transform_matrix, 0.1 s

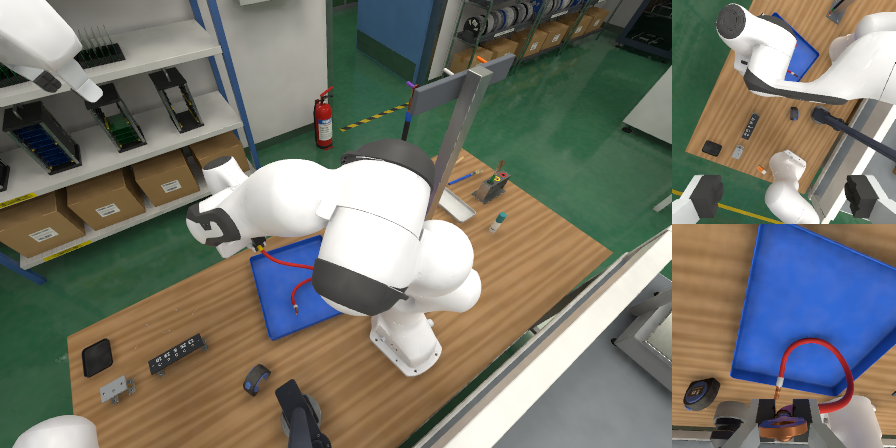R 420 -105 952, -22 -4 -97, 14 -99 1, 11. L 336 39 1505, 0 -31 -95, -88 -46 15, 80. Camera -97 -41 1666, 51 -33 -79, -55 -84 0
right matrix: 0.965 0.138 -0.224 0.420 0.133 -0.990 -0.038 -0.105 -0.227 0.006 -0.974 0.952; gripper: 0.011
left matrix: 0.481 -0.877 -0.004 0.336 -0.835 -0.456 -0.307 0.039 0.267 0.151 -0.952 1.505; gripper: 0.080

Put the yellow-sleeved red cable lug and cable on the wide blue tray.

right matrix: 0.929 0.272 -0.253 0.428 0.263 -0.962 -0.067 -0.103 -0.262 -0.004 -0.965 0.927; gripper: 0.000
left matrix: 0.480 -0.877 -0.005 0.336 -0.836 -0.456 -0.307 0.039 0.266 0.152 -0.952 1.505
